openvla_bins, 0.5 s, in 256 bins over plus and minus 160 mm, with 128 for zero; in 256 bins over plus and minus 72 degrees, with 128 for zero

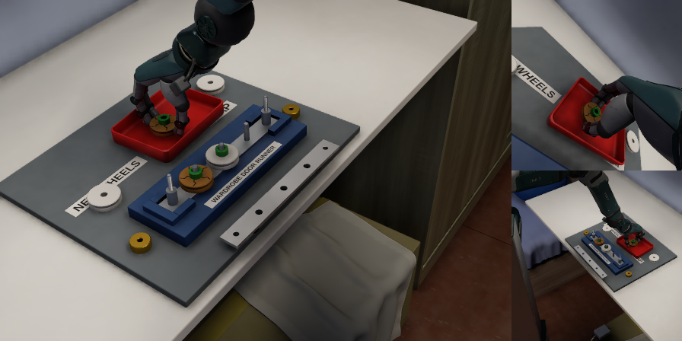R -138 -74 1028, 1 75 66, -81 -38 44, 40, tips 15 20 124, 24 74 125, 7 75 125. Base. Camera 639, -3 -76 -65

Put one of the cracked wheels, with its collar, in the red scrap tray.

128 128 128 128 128 128 127 127 120 129 128 133 128 128 133 128 128 128 128
